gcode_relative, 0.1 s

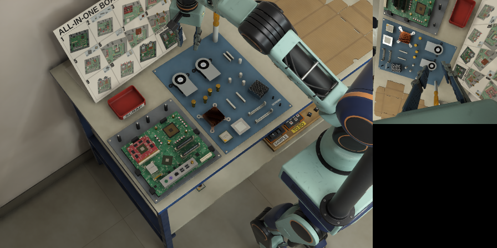R 611 94 215, 0 0 -100, 81 58 0, 40. Base. Camera -184 678 1521, 38 -27 -88, -61 -80 -2

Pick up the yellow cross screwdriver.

G91 G1 X9.5 Y-21.7 Z0.2 A-0.5 B0.0 C3.2 S40.0
